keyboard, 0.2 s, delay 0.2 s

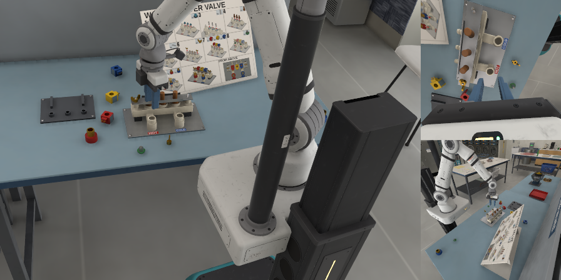R -112 779 1071, -1 100 0, 57 1 -82, 32. Base. Camera 893, 6 65 76, 100 -9 0

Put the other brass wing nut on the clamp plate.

> d17 f23 s17 q17
